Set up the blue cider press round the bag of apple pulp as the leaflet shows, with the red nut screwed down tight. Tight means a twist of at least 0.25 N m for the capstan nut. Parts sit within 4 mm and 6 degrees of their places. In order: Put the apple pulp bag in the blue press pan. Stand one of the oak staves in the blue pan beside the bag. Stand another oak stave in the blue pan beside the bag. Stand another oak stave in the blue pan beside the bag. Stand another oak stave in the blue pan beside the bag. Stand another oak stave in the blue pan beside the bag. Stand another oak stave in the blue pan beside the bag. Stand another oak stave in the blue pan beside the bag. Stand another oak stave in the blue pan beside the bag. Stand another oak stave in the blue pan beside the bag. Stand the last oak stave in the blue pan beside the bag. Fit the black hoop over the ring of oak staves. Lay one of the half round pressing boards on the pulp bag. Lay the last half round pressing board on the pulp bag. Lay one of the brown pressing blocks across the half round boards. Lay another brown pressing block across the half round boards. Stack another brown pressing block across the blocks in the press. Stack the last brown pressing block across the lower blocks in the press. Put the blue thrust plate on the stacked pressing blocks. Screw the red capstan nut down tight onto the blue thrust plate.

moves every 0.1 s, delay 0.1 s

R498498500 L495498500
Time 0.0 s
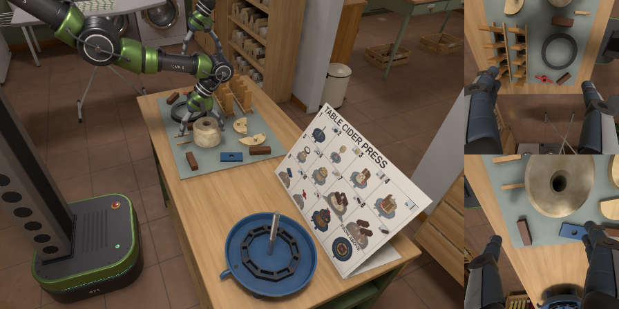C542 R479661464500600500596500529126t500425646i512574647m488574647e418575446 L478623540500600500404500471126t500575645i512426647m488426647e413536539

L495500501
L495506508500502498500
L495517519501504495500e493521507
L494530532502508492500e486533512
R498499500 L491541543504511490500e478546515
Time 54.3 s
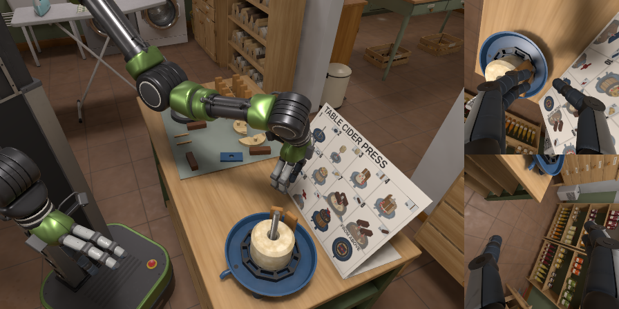C542 R441638325571564471559423476126t500425646i512574647m488574647e336617368 L540643391492599490566512574034t500526645i512475647m488475647e458600429

L484502587502486500500
L484502586502486500500
L484502586502486500500
L484502586502486499500
L484502586502486499500
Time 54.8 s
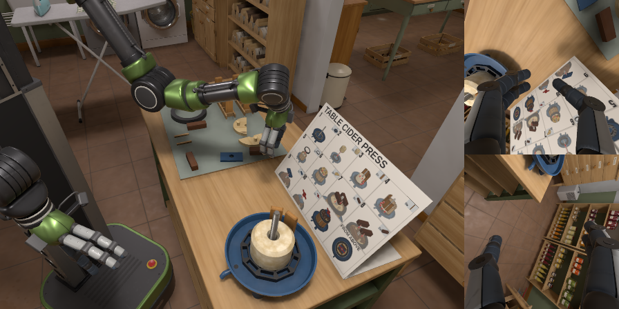C542 R441638325571564471559423476126t500425646i512574647m488574647e336617368 L534644426495599491551511586034t500526645i512475647m488475647e448609444

L484503586502486499500
L484503586502486499500
L484502585503486499500
L485502585503485499500
L484502585503485500500
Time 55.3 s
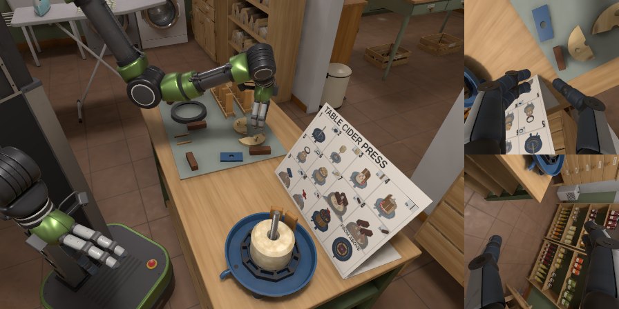C542 R441637325571564471559423476126t500425646i512574647m488574647e336617368 L529645461498600492533508594034t500526645i512475647m488475647e441613456

L485502586502485500500
L484502586502485500500
L484502585502485500500
L484502585503485499500
L485502585503486499500
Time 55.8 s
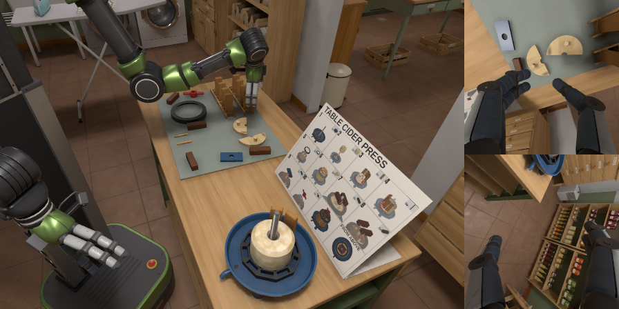C542 R441637325571564471559423476126t500425646i512574647m488574647e336617368 L524647496500600494512506599034t500526645i512475647m488475647e441613465

L484502585503486500500
L485501585503486500500
L484501585503485500500
L485501585503485500500
L485502585502485500500
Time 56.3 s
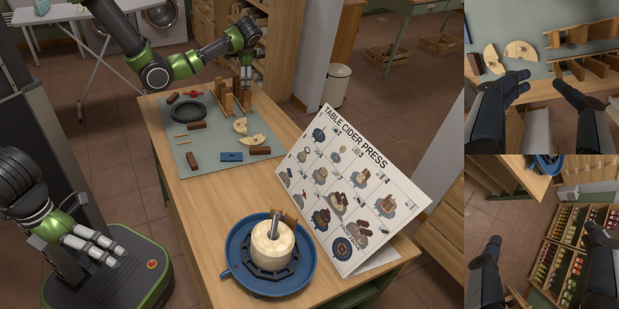C542 R441637326571564471559423476126t500425646i512574647m488574647e336617368 L519648531501600497492503600034t500526645i512475647m488475647e446609478

L485504584502486501500
L485507581502486501500
L487511570502488500500
L489514555502491500500
L493518535502494500500
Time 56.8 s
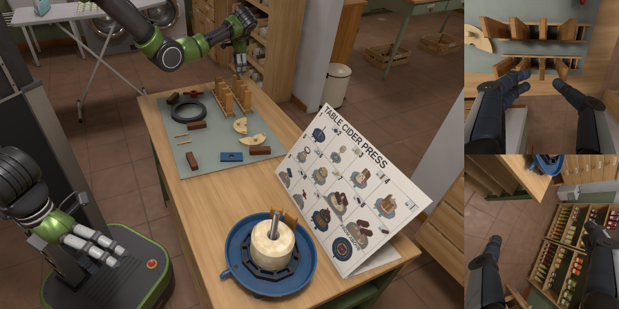C542 R441637326571564471559423476126t500425646i512574647m488574647e337617368 L514651564500600498473502596034t500526645i512475647m488475647e452599494

L496518519
L498514507
hold
hold
hold
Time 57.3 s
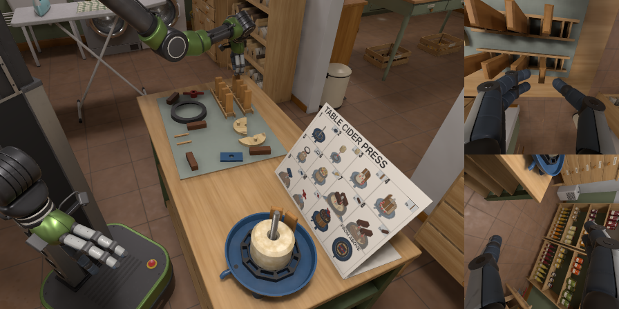C542 R441638325571564471559423476126t500425646i512574647m488574647e337617368 L513657571500600500469500595034t500526645i512475647m488475647e454597497

hold
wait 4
L499499498
hold
hold
hold
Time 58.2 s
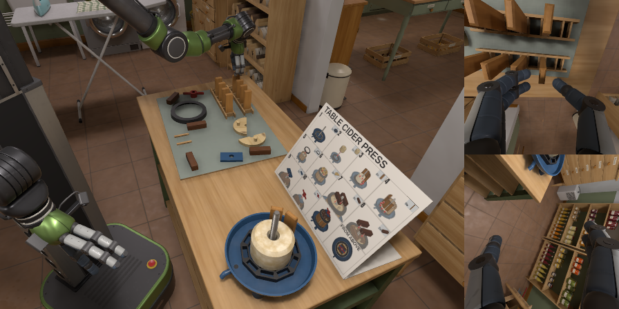C542 R441637326571564471559423476126t500425646i512574647m488574647e337617368 L513657570500600500469500595034t500526645i512475647m488475647e453597497

hold
L498505500t500495500i500505500m500505500
L498511500
L497516500i500505500m500505500
L498516500t500495500i500505500m500505500
L498512500t500496500i500505500m500505500
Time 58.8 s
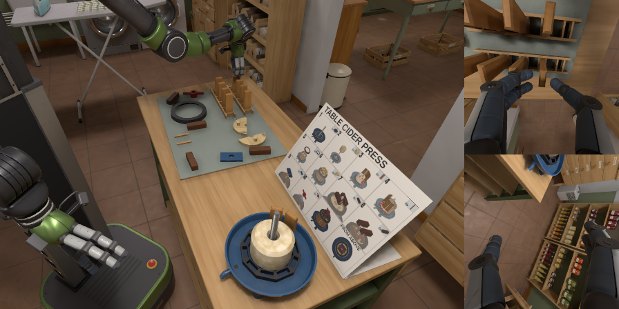C542 R441637326571564471559423476126t500425646i512574647m488574647e337617368 L513661571500600500469500595025t500522645i512479647m488479647e454597497

L499507500t500496500i500505500m500505500
Lt500495500i500505500m500505500
Li500505500m500505500
Lt500495500i500505500m500505500
L498499499t500495500i500505500m500506500
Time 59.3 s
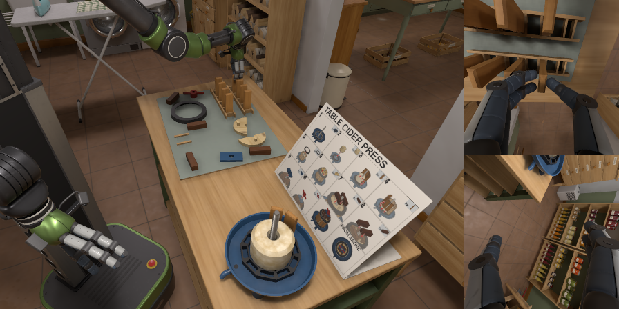C542 R441637326571564471559423476126t500425646i512574647m488574647e337617368 L513664571500600500469500595011t500515645i512486647m488486647e454597497

Lt500501500i500505500m500506500
Lt500489495i500509496m500510496
Lt500476487i500518491m500518491
Lt500466479i500524486m500524486
L499493500t500468480
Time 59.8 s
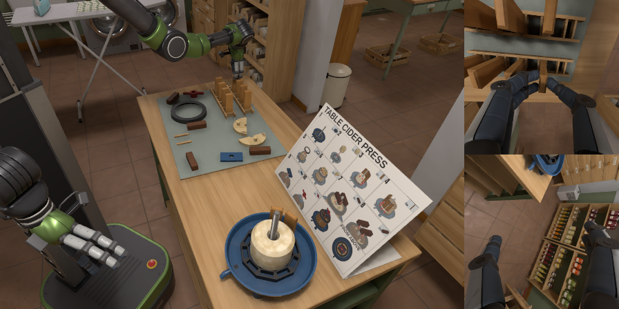C542 R441637326571564471559423476126t500425646i512574647m488574647e337617368 L513664571500600500469500595006t500513645i512490646m488490647e454597497

L499482500i500524487m500525486
L499466499
L499452497
L500440491500502500500
L502434481500504500500
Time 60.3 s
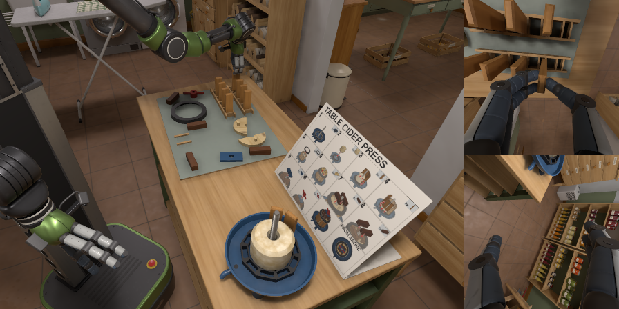C542 R441637326571564471559423476126t500425646i512574647m488574647e337617368 L513653570500600500469500595005t500512644i512490646m488490646e453598496

L505436468500508500500
L508443453500512501500
L510455440499515501500
L513466429499518501500
L514478421499520501500
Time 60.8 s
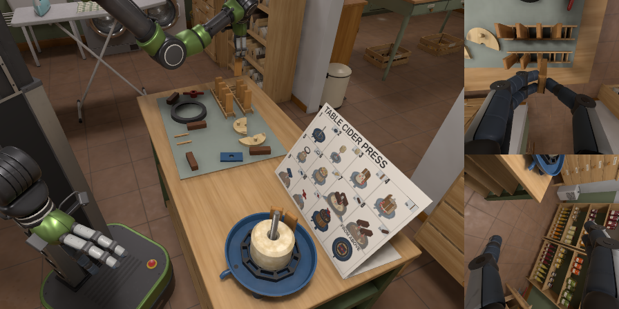C542 R441637326571564471559423476126t500425646i512574647m488574647e337617368 L516630554500600501482499598005t500512644i512489646m488490647e452602488

L514486417499521501500t500470483i500525487
L515491416499520500500
L515493416499520500500
L515494416499519500500
L515494416499519500500
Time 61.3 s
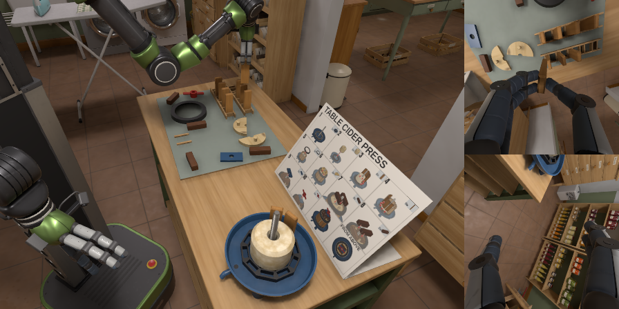C542 R441637325571564471559423476126t500425646i512574647m488574647e336617368 L522625521499600501510499599005t500512644i512489646m488490647e448608473

L515495416499518500500
L516494416499518500500
L516495415499517499500
L516494416499517499500
L516494416498516499500
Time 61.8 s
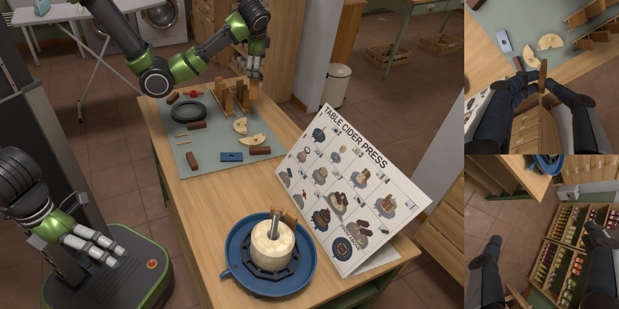C542 R441637326571564471559423476126t500425646i512574647m488574647e336617368 L528623487500600500535500594005t500512644i512489646m488490647e448610461

L516494417498516499500
L516494417498516499500
L515494417498516499500
L515494417498516499500
L515493417498516499500
